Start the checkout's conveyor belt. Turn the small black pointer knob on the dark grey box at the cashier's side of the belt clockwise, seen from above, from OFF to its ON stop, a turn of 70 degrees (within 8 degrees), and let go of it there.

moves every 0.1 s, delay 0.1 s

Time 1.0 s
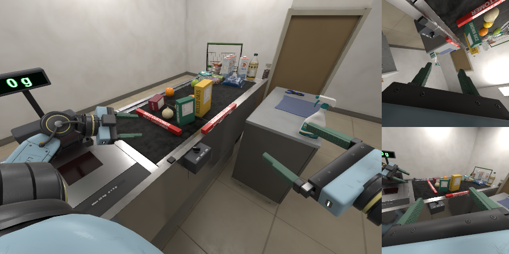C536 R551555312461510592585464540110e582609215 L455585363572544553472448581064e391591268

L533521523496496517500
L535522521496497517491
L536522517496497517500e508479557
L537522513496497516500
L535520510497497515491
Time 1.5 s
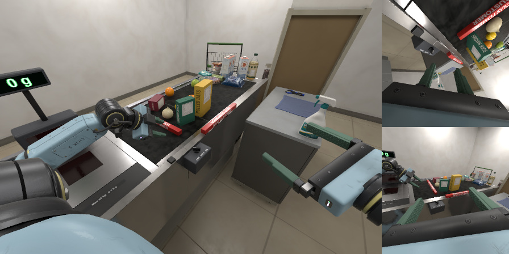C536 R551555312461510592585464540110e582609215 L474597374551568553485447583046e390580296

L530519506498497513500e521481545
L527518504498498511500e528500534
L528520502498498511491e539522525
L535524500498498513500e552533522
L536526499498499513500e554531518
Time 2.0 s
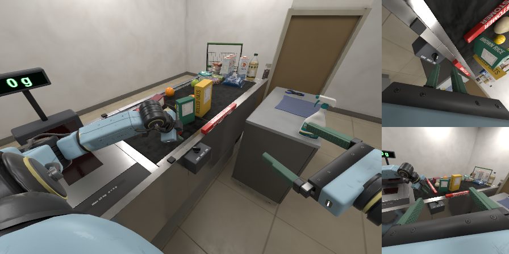C536 R551555312461510592585464539110e582609215 L492608377531580551495447585028e404577319

L531528500499500513500
L520525503500500511500
L510520505500500507500
L504514505500500504500
L501506503500500502500
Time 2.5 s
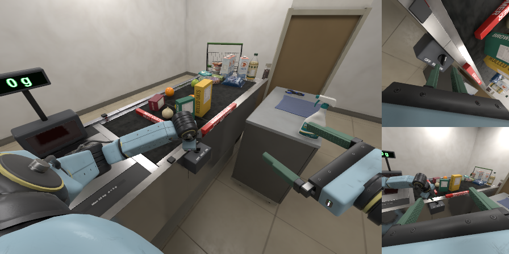C536 R551555312461510592585464540110e582608215 L504621378515585550505448586028e426588325

hold
L500500500
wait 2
L504514506
L507526513
L507527514500501500500
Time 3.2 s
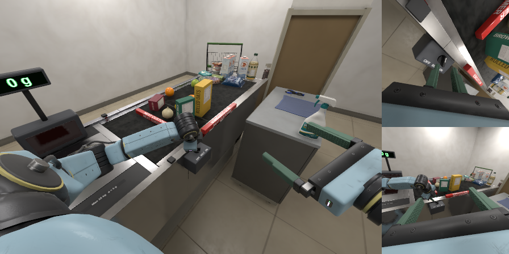C536 R551555312461509592585464540110e582608216 L505625380514585550505449586028e429590325

L505522512
L503515508
L502509505
L501504503
L500501501
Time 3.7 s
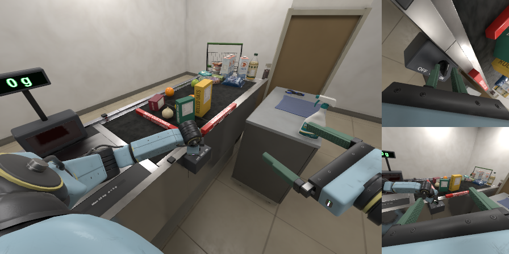C536 R551555312461510592585464540110e582608215 L508635385514585550506449586028e433592324

hold
L500500500500500500472
L500500500
hold
hold
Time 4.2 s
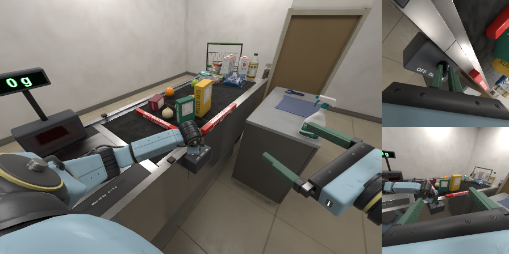C536 R551555312461509592585464540110e582608215 L508636385514585550506449586015e433592324

hold
hold
L500500500501506500500
L500500500501513500500
L500500500501517500500
L500500500501519500500
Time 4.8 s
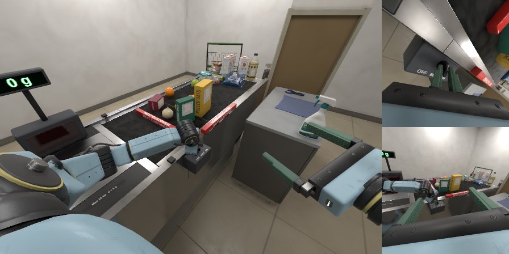C536 R551555312461509592585464540110e582608215 L508636385520586547517449585015e431591325

L500500500501520500500
L500500500501520500500
L500500500501519500500
L500500500501519500500
L500500500501519500500
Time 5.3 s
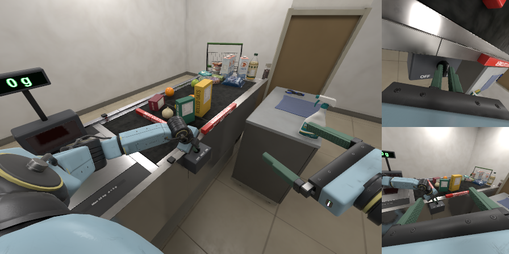C536 R551555312461509592585464540110e582608215 L508636385536586536547449573015e424585327

L500500500501519500500
L500500500501519499500
L499500500501519499500
L499500500501519500500
L499500500501519500500
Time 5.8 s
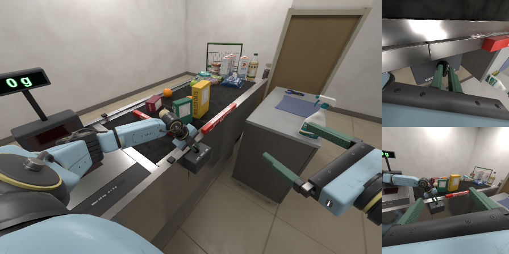C536 R551555312461509592585464540110e582608215 L508636385547586522567449553015e422580329

L499500500501519500500
L499500500501519500500
L499500500501517499500
L499500500501513499500
L499500500500507499500
